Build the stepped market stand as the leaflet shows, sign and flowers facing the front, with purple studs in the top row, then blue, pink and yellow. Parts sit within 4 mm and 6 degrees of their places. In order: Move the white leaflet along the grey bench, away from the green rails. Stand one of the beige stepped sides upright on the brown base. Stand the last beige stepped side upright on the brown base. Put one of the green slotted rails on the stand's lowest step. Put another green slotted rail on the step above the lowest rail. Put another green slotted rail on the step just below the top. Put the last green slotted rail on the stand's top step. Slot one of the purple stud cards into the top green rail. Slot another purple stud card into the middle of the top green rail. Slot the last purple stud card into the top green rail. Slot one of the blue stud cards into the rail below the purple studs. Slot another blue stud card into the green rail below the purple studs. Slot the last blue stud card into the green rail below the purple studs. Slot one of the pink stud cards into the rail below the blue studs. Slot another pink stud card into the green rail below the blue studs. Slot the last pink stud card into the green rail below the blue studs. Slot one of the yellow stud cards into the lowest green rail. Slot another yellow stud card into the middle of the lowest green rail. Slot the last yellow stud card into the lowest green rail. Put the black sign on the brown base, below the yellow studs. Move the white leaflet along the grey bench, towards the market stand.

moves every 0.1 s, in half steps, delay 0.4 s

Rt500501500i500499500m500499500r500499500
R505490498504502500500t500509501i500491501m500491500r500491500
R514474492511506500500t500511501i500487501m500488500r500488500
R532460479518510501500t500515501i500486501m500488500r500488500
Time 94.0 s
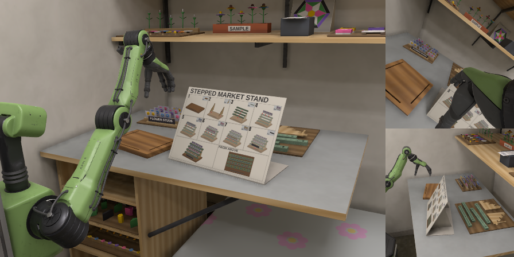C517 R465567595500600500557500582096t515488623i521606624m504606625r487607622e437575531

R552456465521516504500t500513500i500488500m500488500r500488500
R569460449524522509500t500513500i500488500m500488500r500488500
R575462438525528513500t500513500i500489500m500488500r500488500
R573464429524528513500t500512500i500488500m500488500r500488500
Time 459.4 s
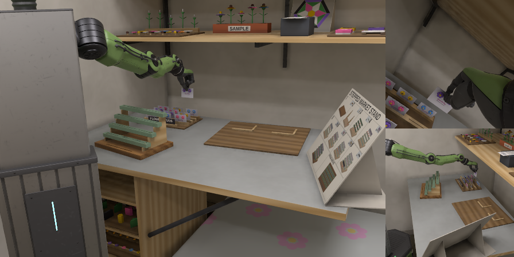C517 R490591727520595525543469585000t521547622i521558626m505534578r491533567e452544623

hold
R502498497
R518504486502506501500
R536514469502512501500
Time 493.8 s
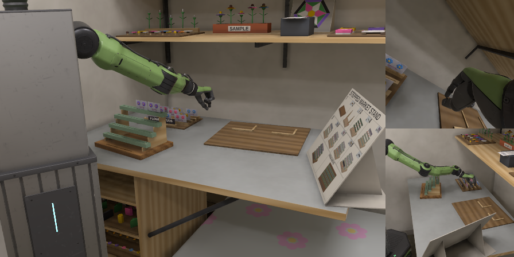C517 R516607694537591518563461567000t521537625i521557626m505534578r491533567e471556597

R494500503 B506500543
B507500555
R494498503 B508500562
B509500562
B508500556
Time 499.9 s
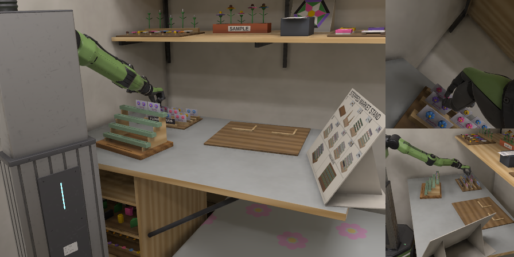C517 R451617748527593526541465584000t521537625i521557626m505534578r491533567e425559645

hold
hold
hold
Rt501509497
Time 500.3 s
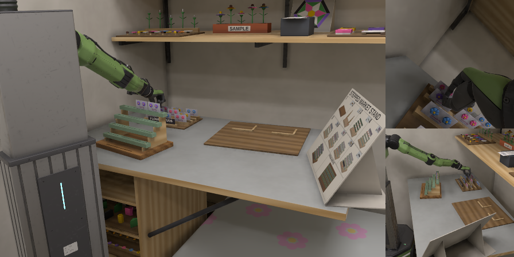C517 R450621748525594524542467585000t521537625i521557626m505534578r491533567e422559646

hold
hold
Rt500505499
Rt500507498
Rt499508498i499498499
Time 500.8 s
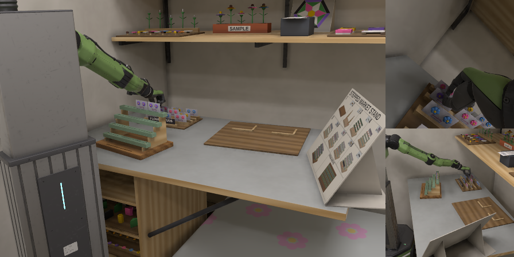C517 R450621748525594524542467585000t521541624i521557626m505534578r491533567e421559646

Rt499509497i499497499
Rt499508496i499495498
Rt501507496i500494498
Rt501505496i500492497
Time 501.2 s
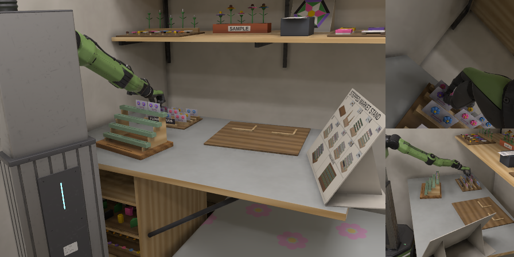C517 R450621748525594524542467585000t521546622i521559626m505534578r491533567e421559646

hold
hold
hold
hold
R499496498
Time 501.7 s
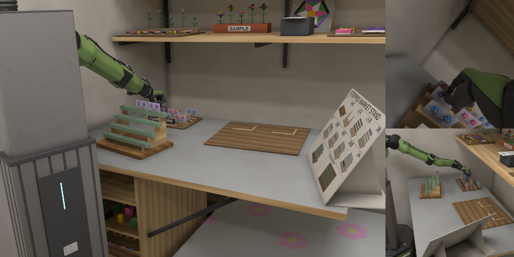C517 R450621748525594524542467585000t521547621i521559626m505534578r491533567e421559646

R499486498e502486499
R500470500e497468502
R499456498e500460500
R499448498e507456496
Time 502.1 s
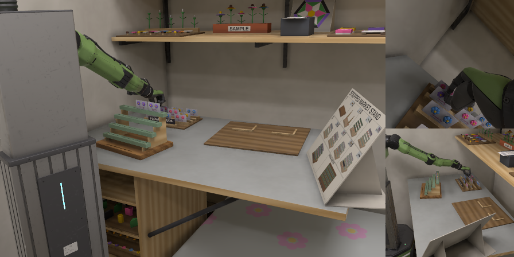C517 R450621748525594524542467585000t521546621i521558625m505534578r491533567e421559646

R501446497e507456496
R500450500e503456498
R500454500e500456500
R500454500e500456500
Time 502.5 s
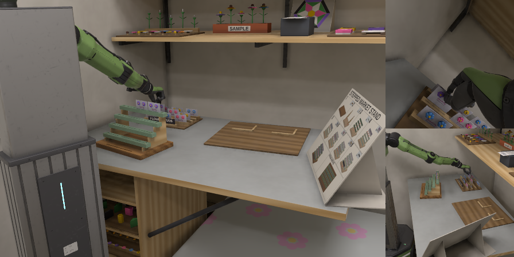C517 R450615748525594524542467585000t521546621i521558625m505534578r491533567e422553646

R499454498e502456499
R499452498e502456499
R502458499e497456502
R502472499e490462506
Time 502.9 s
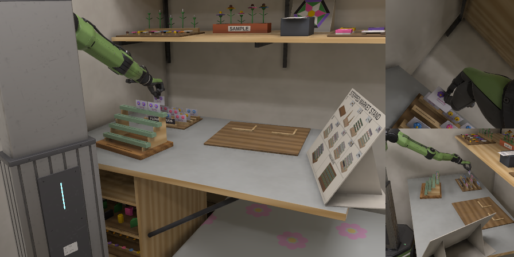C517 R450604748526594524542467585000t521546621i521558625m505534578r491533567e423543646

R497488499e493480504
R497498499
hold
hold
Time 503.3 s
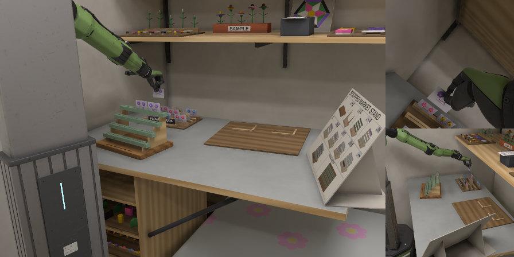C517 R451594748526594524542467585000t521546621i521558625m505534578r491533567e422533646

hold
R497510483497506499500
R494522464493512500500
R494530443491518501500
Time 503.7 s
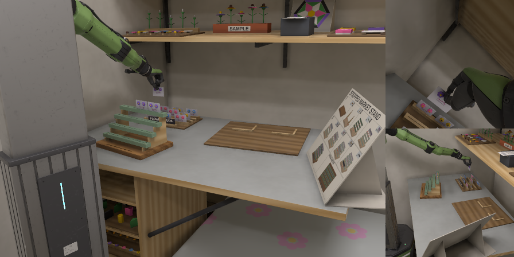C517 R450593748525594524542467585000t521546621i521558625m505534578r491533567e422531646

R493530427492524498500
R488522411495526496500
R485510402499528494500
R482496397502526492500
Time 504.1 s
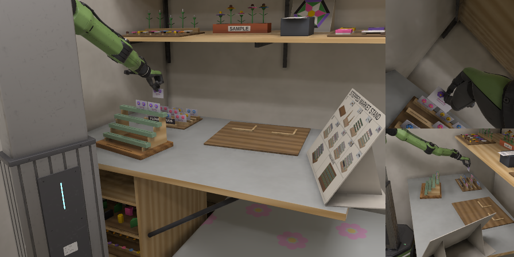C517 R450595744526594520545469584000t521546621i521558625m505534578r491533567e424533643

R478482399505520490500
R472472400508514490500
R468464400508508490500
R465462400508502490500
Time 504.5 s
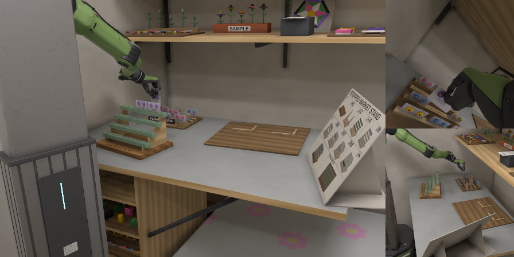C517 R448600725532594512560471575000t521546621i521557625m505534578r491533567e435535633

R461460402508498493500
R459462401504492495500
R458466399501488497500
R459470398497486499500
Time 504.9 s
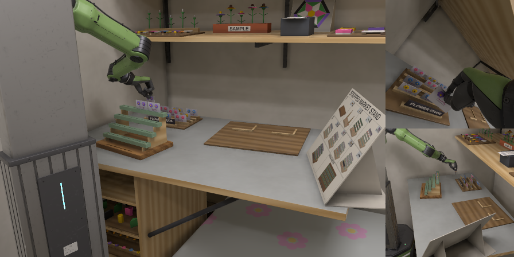C517 R443594702540591514565462566000t521546621i521557625m505534578r491533567e448528625

R463472401494486501500
R468484416490488503500
R476496437489490505500
R486506462489494505500
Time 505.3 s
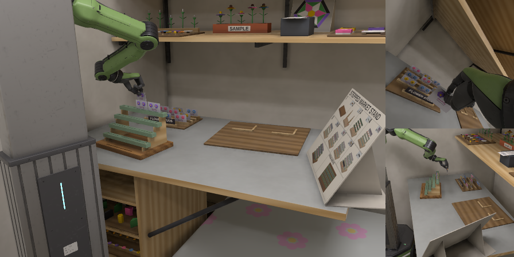C517 R434585681542589520559457568000t521546621i521557625m505534578r491533567e456516623

R493512481492498502500
R496510493495500503500
hold
hold
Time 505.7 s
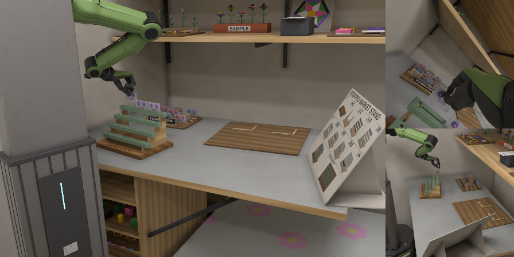C517 R428581662538591519553462576000t521546621i521557625m505534578r491533567e458508625

hold
R499502503
R501504506
R502506503
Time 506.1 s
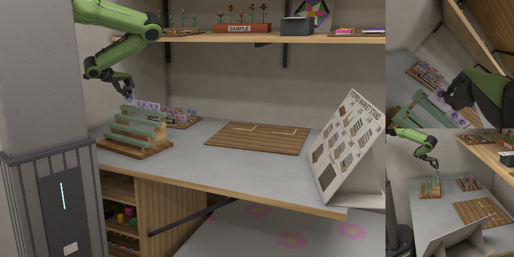C517 R427583660536592516553466577000t521546621i521557625m505534578r491533567e459510623

R501506502498498501500
R500506500
R497504499498500501500
R496502500
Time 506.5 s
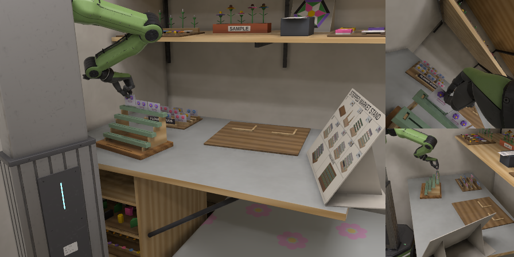C517 R427584660536592516553466577000t521546621i521557625m505534578r491533567e459510622

R497502502501500502500
R501504502503500505500
R503504498505500509500
R508504498507500508500
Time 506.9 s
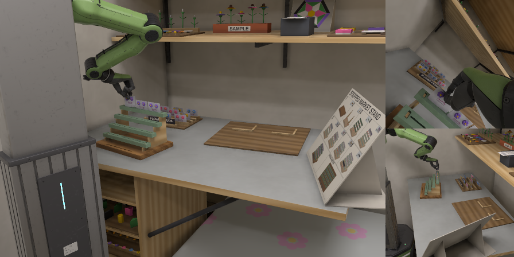C517 R427585660535593515553467578000t521546621i521557625m505534578r491533567e459511622

R506502499506500506500
R504502500
R502502499501500502500
R499500498
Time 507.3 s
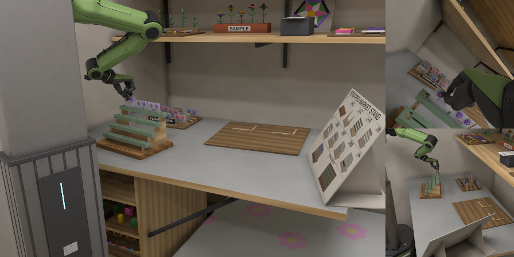C517 R427586661531594517555468577000t521546621i521557625m505534578r491533567e459508623

hold
hold
R500506500
R500512500
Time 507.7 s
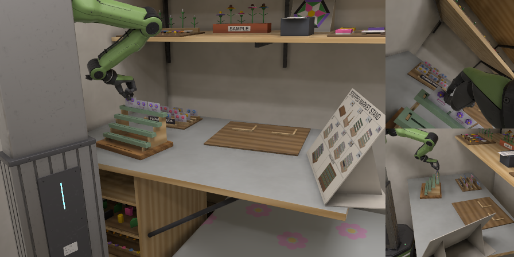C517 R428586661529594520555467577000t521546621i521558625m505534578r491533567e458505626

R500512500
hold
hold
hold
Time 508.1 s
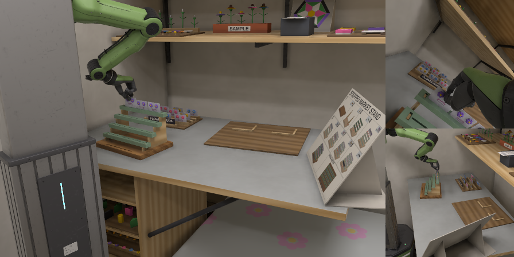C517 R428587661529594520555467577000t521546621i521558625m505534578r491533567e458505626

Rt502489503i500499500
Rt504482504i500498500
Rt505477505i500497500
Rt504480503i500499500
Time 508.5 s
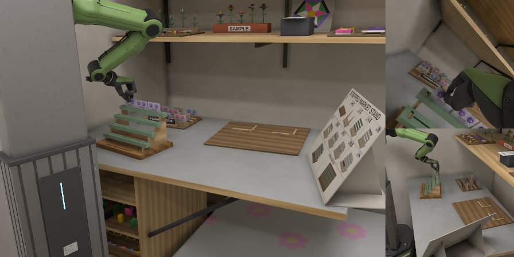C517 R428588661528594519555468577000t521546621i521558625m505534578r491533567e458507626

Rt498500501i500501501
Rt496511499i500502500
Rt495514499
Rt497509499
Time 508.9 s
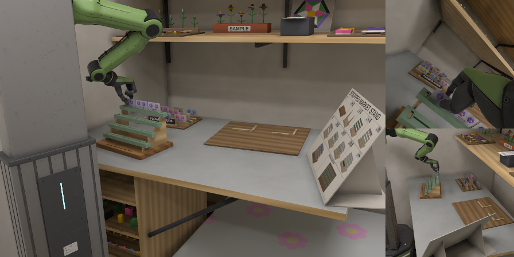C517 R428588661528594519555468577002t525528625i521555625m505534578r491533567e458507626

hold
hold
hold
hold
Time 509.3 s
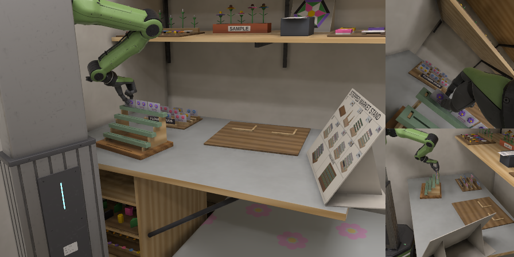C517 R428588661528594519555468577000t521535625i521557625m505534578r491533567e458507626

R497492502502500499500
R495486503505500497500
R499486505504500495500
R504490507504500495500
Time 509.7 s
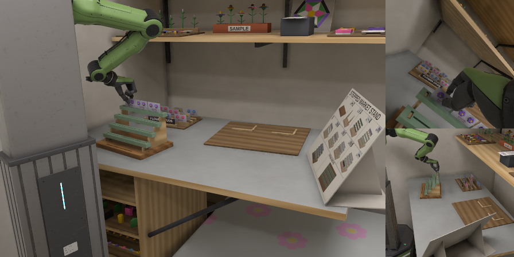C517 R428588661528594519555468577000t520537625i521557625m505534578r491533567e458507626

R504494507
R505498504
hold
hold
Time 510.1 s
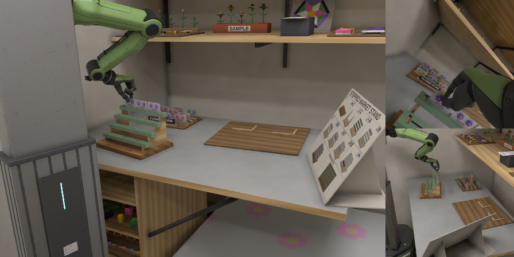C517 R427586662531593522555464576000t520537625i521557625m505534578r491533567e458506627

R498502497
R494504494498500501500
R493504492497500502500
R493502492
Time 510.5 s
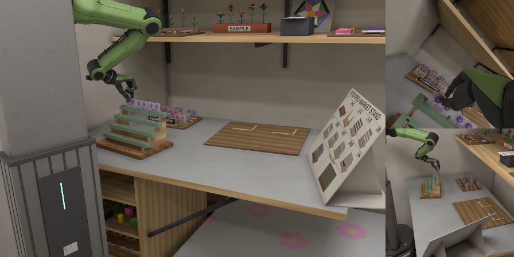C517 R428585662531592523554463575000t520537625i521557625m505534578r491533567e457505628

hold
R498500497
R498502497500500500500
R498500497
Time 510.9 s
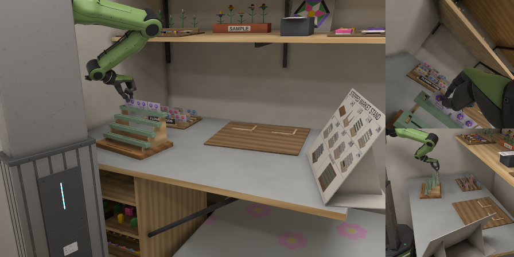C517 R427586661530593521555465576000t520537625i521557625m505534578r491533567e458506627

R497494499502500499500
R497486499503500498500
R495480496505500497500
R495476496506500494500
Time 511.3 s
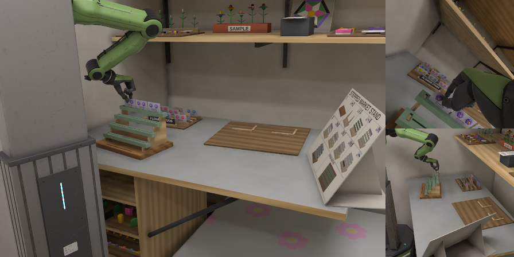C517 R427586661530593520555466576000t520537625i521557625m505534578r491533567e458507626

R494474513509496495500
R491476536513494494500
R490482565514492496500
R487488590513492499500
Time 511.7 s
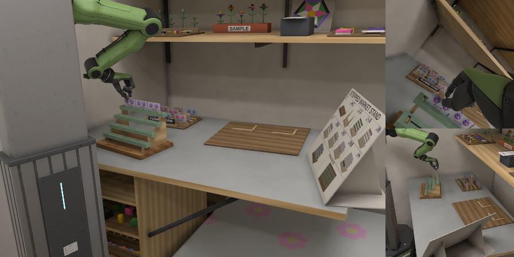C517 R426583660531592523554463575000t520537625i521557625m505534578r491533567e457505628

R488488608513490499500
R491486616513488499500
R494482621511486498500
R495478622511484498500
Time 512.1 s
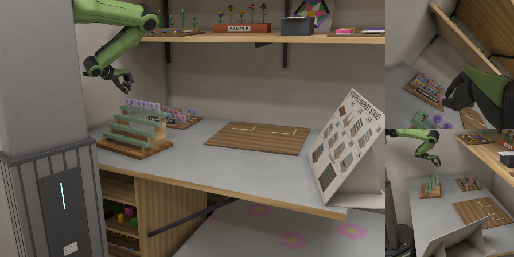C517 R424578671533589533549455574000t520537625i521557625m505534578r491533567e454501634

R499472622510482497500
R501468621508482498500
R502464618507478496500
R498462616504476495500
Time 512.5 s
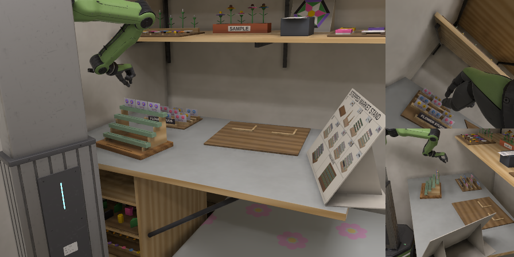C517 R423575697531585542542448574000t520537625i521557625m505534578r491533567e450498639

R486468604500472493500
R477476589496472493500
R469488565494476494500
R471498541493482497500
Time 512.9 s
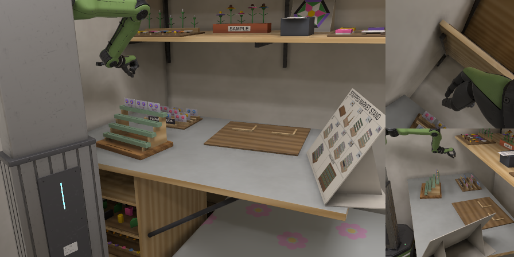C517 R423567723526582551529443576000t520537625i521557625m505534578r491533567e444491646

R481500519496490498500
hold
R502500499500500500500
hold
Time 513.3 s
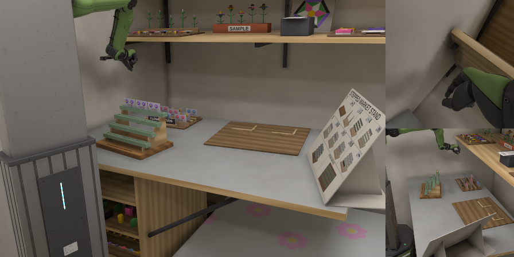C517 R418563741520582553512444582000t520537625i521557625m505534578r491533567e431481654

hold
R498504501e503506498
R500512500e503516498
R500522500e503524498
